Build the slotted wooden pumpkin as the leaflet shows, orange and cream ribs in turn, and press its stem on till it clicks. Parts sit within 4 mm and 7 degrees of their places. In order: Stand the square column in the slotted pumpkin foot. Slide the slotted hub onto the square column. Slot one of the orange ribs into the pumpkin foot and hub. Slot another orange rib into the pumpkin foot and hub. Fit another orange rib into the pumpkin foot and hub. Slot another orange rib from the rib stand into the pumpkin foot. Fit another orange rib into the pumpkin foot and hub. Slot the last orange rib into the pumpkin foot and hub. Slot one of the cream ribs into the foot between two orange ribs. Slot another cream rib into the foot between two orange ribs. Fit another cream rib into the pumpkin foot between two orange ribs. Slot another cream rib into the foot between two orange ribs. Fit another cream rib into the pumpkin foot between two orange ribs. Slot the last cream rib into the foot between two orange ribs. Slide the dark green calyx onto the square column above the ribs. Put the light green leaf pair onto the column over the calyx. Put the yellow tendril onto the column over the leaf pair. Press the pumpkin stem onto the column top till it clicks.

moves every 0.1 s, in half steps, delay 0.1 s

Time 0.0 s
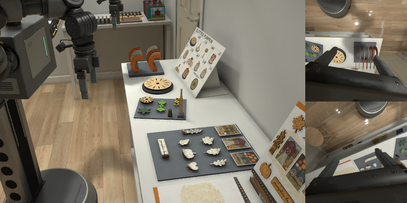C529 R444613480500600500506500600110e389539451 L444615686500600500506500600110e384537704

hold
R500496500 L500496500
R500484500e500484500 L500484500e500484500
R500468500e500466500 L500468500e500466500
R500452500e500454500 L500452500e500454500
R498442501e497450504 L498442501e498450496
R500446500e499452503 L498446501e498452496
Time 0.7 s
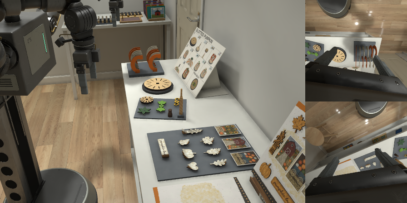C529 R445608480500600500506500600110e389533451 L445610686500600500506500600110e384532704

R500452500e498454501 L500452500e499454498
R499458498e500456500 L500458500e500456500
R500458500e500456500 L500458500e500456500
R500460500e502458499 L499458498e501458502
R498456501e502456499 L499456498e501456502
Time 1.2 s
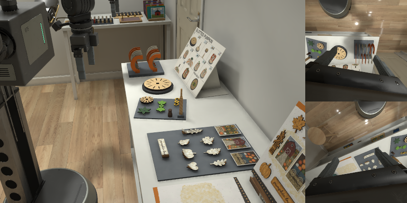C529 R445595480500600500506500600110e389522452 L444597686500600500506500600110e384520703

R498458501e501456497 L500460500e501458502
R500468500e502462495 L500470500e503462505
L500486500
hold
hold
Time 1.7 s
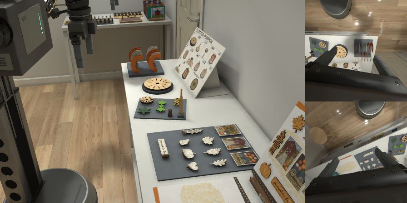C529 R444586480500600500506500600110e389512451 L444589686500600500506500600110e384510704

hold
hold
L498498501
B508500497
R500498500 B522500492
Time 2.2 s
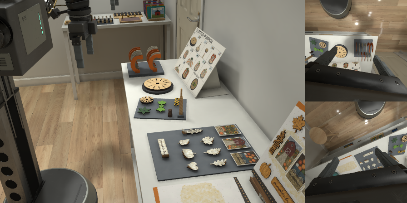C529 R444587480500600500506500600110e389513451 L444589686500600500506500600110e384511704

B539500486
B550499481
B555499479
B552499480
B543499485
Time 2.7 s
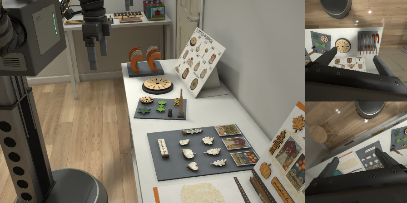C529 R459587473500600500511500599110e402512447 L469589679500600500511500599110e410511700

B527500490
hold
hold
hold
hold
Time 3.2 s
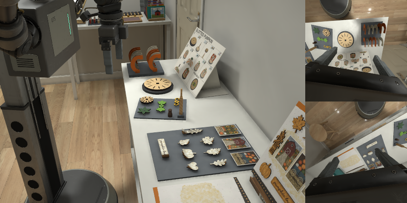C529 R468587468500600500514500599110e410512444 L485589674500600500514500599110e426510696

hold
hold
hold
hold
hold
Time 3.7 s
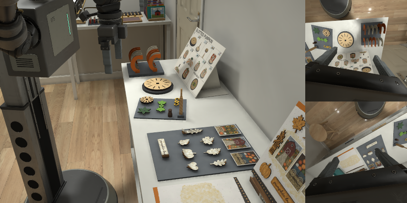C529 R468587468500600500514500599110e410512444 L485589674500600500514500599110e425511697

hold
hold
L502502499
L496504502498502501500
L489510505495504503500
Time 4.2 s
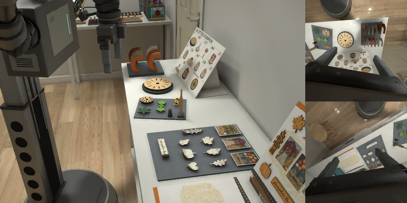C529 R468587469500600500514500599110e410512444 L484589674500600500514500599110e425511697

L480516509491504504500
L475524512487506506500e484522527
L471532514483510506500e479528534
L468538511478514506500e476536542
L463544511476516505500e472546549
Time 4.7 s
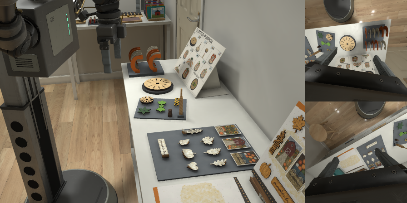C529 R468587469500600500514500599110e410513444 L479594676496600491519509598110e422515702

L459548511473516504500e469556552
L458554509470518501500e465566556
L463558506468522497500e465574556
L470562501467524491500e465586556
L479564497467524487500
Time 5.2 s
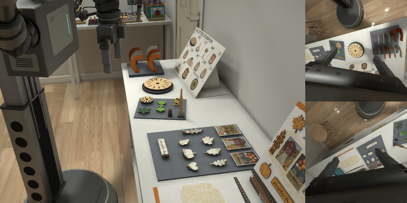C529 R468586469500600500514500599110e410512444 L470606678491594468533533588110e414530716

L489564490470526483500
L496566482473528480500e486600535
L503566470474530477500e494604529
L509566454473532475500e506608522
L514566440474538473500e523610511
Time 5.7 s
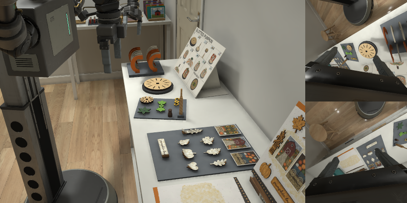C529 R468587469500600500514500599110e410512444 L467623675495584446559546567110e409555727

L518562425476542472500e541608503
L524558409477546469500e554602492
L524552396478550466500e567594482
L526542386480554463500e581582471
L523532381482558462500e594564460
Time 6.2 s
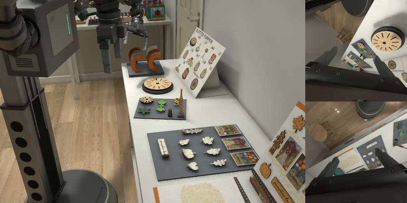C529 R468586469500600500514500599110e410512444 L472638655491572431588538528110e420582726

L521524380486562460500e602548450
L517518381489562459500e605534442
L514512383492564460500e610516433
L511506391496566458500e609496427
L509502401499566456500e605478422
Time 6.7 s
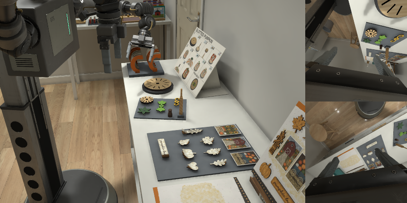C529 R468587469500600500514500599110e410512444 L477645624477569431596505473110e445594713

L507500412501566455500e597462419
L507500426506566455500e589448416
L509498440508564456500e580440416
L510498456512560459500e568430419
L515496466514558460500e557420420
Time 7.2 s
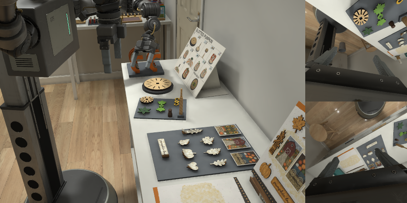C529 R468587469500600500514500599110e410512444 L479645603470581449561475425110e469584692

L518494478516556464500e546416419
L521492488517552466500e534418427
L525490497520546468500e525420431
L529490504519542471500e517426437
L528488509520538473500e510430442
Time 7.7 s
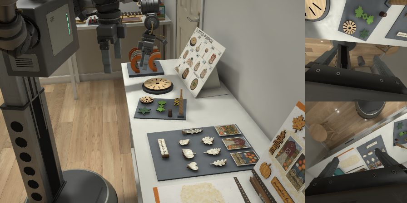C529 R468587469500600500514500599110e410512444 L484643598480595475511476403110e480563673

L527486511518534476500e503434450
L527484514517528481500e499442456
L527484514517524483500e497452461
L521486512513518485500e496460469
L516490510510514489500e496470478
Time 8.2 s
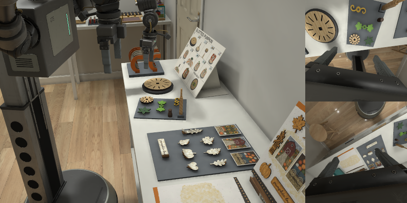C529 R468587469500600500514500599110e410512444 L491640601494600494479493402110e481548660

L512492507507510492500e497478484
hold
L503498501502502499500
hold
hold
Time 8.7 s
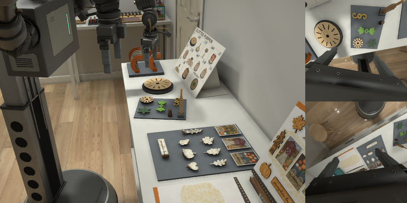C529 R468587469500600500514500599110e410512444 L494638603500600500472500404110e481543657

L501500497500500500493
L514502482500498500500
L531506463500494500480
L556510436500490500500
L575514416500488500479
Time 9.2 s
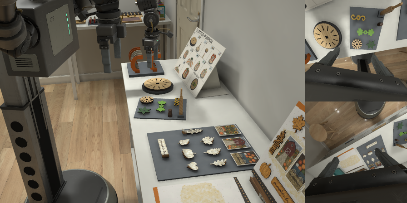C529 R468586469500600500514500599110e410512444 L497639599500600500473500404089e482544653

L586516402500486500500
L589516398499486498479
L587514399499486498500
L582514406499488498490
L565512427499490498500
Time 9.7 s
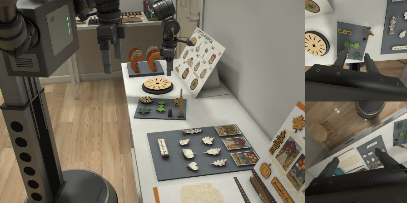C529 R468587469500600500514500599110e410512444 L518643576499600500484500401051e485552624

L545508450499492498500
L524504476
hold
hold
L501498502
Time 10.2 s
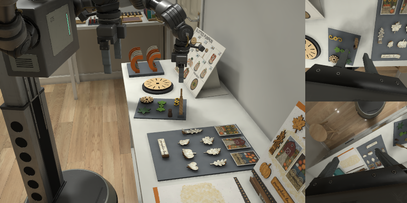C529 R468587468500600500514500599110e410512444 L528645564500600500490500401044e483558605

hold
hold
L501516497
L502534499
L502554499
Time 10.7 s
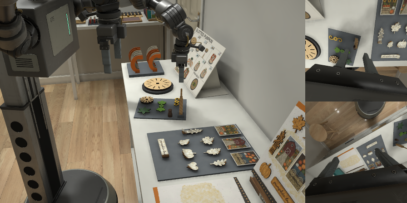C529 R468587469500600500514500599110e410512444 L528645564500600500490500401044e483559605

L504562498
L503572496
L501578497
L500578500
L501572502
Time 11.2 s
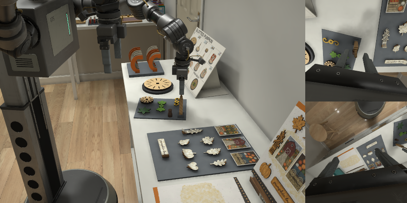C529 R468587469500600500514500599110e410512444 L529662564500600500490500401044e483571602

L500556500
L500538500
L500520500
hold
hold
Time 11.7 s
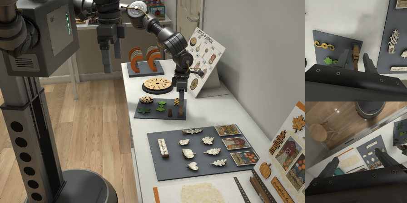C529 R468587469500600500514500599110e410512444 L529674564500600500490500401044e482581600

L500498500502500499460
L501498502502500499460
L500500500500500500462
hold
hold
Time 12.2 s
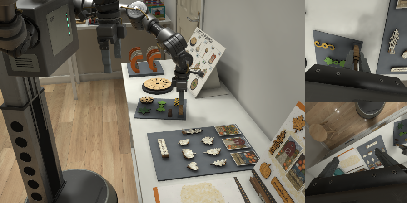C529 R468587469500600500514500599110e410512444 L529674564500600500490501401015e482581600

hold
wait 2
L500482500
L498460501
L497426508
L493408523500498500500
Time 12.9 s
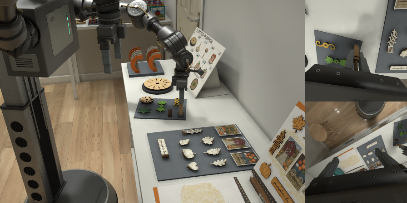C529 R468587469500600500514500599110e410512444 L529671564500600500490500401015e483578601

L481426564500496500500
L465464605501492502500
L458492631499490503500
L456500638499488503500
L456504636500488500500
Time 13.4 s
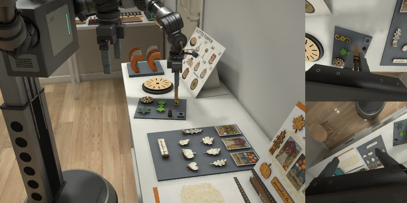C529 R468587468500600500514500599110e410512444 L523657582501600500494500400015e488563627

L456504636500488500500
L456502631501490502500
L455502634501490502500
L457504633501490502500
L457504633500490500500e450494619
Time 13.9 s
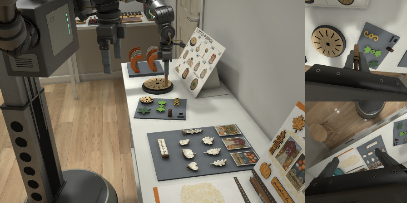C529 R468587468500600500514500599110e410512444 L512658616500600500504500400015e484562663

L458504631500490500500
L461508618501490502500
L472522582501492502500
L486536540
L495530513
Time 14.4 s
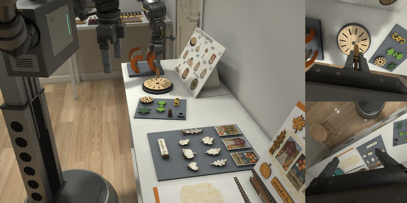C529 R467586469500600500514500599110e410513444 L502660645500600500513500401015e471563690

hold
hold
hold
hold
L500500500
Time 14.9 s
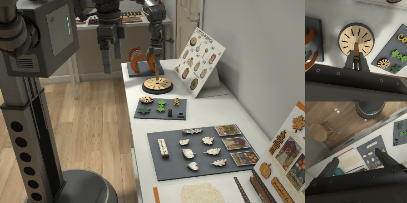C529 R468587469500600500514500599110e410513444 L501664647500600500513500401015e470565691

L502502499
L504512498
L504520498
L502516499500498500500
hold
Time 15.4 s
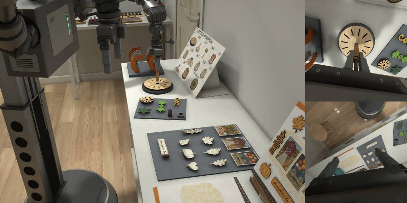C529 R468587469500600500514500599110e410513444 L502666647500600500513500401015e471566690

hold
L500500500
hold
L500502500
L500506500500502500500
L500508500
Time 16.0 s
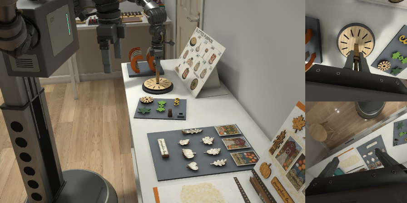C529 R468587469500600500514500599110e410513444 L502667647500600500514500401015e471567690

L500508500
L500508500
L500510500
L500510500
L500510500
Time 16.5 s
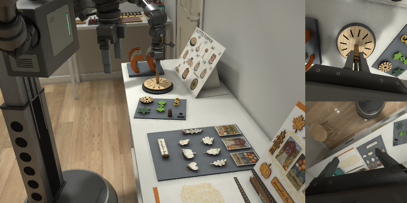C529 R468587469500600500514500599110e410513444 L502670647500600500513500401015e472569689

L498510501
L500514500
L500514500
hold
L500500500
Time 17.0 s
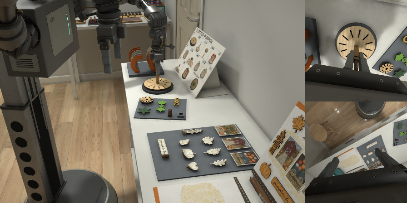C529 R468587469500600500514500599110e410513444 L502672647500600500513500401015e472570689

hold
hold
L500500500500500500529
L500500500
hold
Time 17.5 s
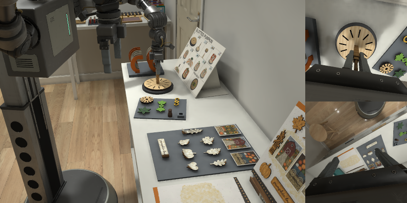C529 R468587469500600500514500599110e410513444 L502672647500600500513500401024e472570689

hold
hold
hold
hold
hold
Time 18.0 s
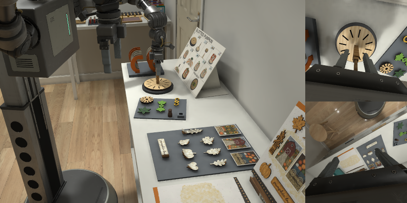C529 R468587469500600500514500599110e410513444 L502672647500600500513500401044e472570689

hold
L500480500
L500454500
L498420496e488448508
L495402489500502500500e488438503
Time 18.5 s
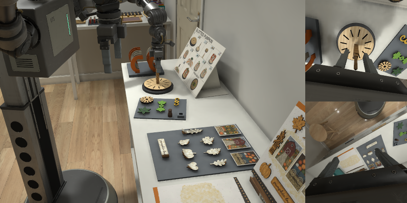C529 R468587469500600500514500599110e410513444 L502666647500600500513500401044e471568690

L485408458500506500500e499440485
L475434423500510500503
L467474396500514500500
L466508386501516502512
L466544390501516502500
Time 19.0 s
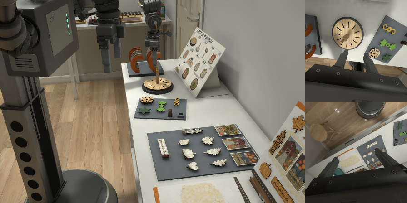C529 R468586469500600500514500599110e410512444 L497650631501600500505500400054e473556684

L468566400500514500514e550538408
L468582409498514501500e543552409
L472590416498512501511
L477594427498510501500
L479590437499508498500
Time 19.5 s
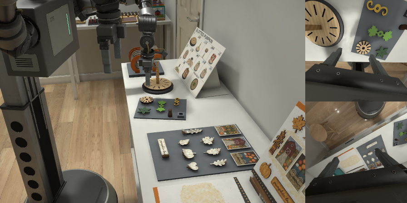C529 R468587469500600500514500599110e410512444 L489669607499600500493500400083e485567661

L487572462499506498500
L492554484
L499528498
hold
hold
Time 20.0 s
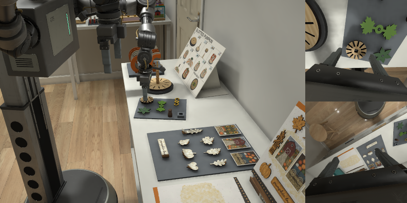C529 R468587469500600500514500599110e410512444 L487683600500600500490500401083e488580651

hold
hold
L500500500
L500504500
L500518500
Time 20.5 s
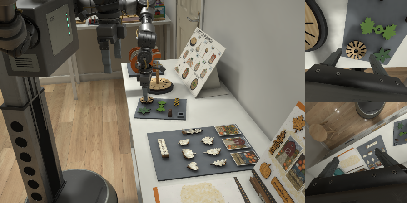C529 R468587469500600500514500599110e410512444 L487683600500600500490500401083e488580651

L500534500
L500542500
L500540500
L500524500
hold
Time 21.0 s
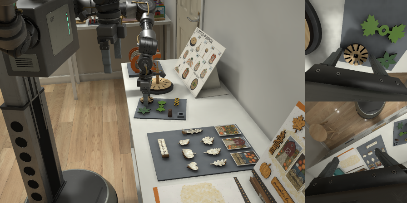C529 R468587469500600500514500599110e410512444 L487691600500600500490500401083e487586650

hold
L498500501500500500460
L498500501500500500460
L500500500500500500460
L500500500500500500460
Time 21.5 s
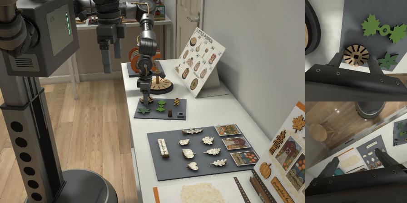C529 R468587469500600500514500599110e410512444 L487692600500600500490500401066e487587650

L500500500500500500490
L500500500500500500490
L500500500500500500490
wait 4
L500482500e503478501
L501460502
L502426504
L503400512
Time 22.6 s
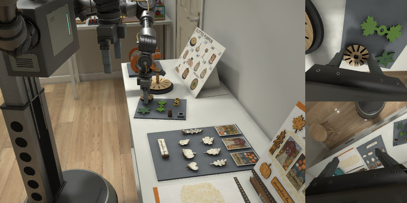C529 R468587469500600500514500599110e410513444 L487687600500600500490500401066e488583650

L511388537501494502500
L520390566501490502500
L526396587501488502500
L528404597500486500500e458424593
L532420606500484500500
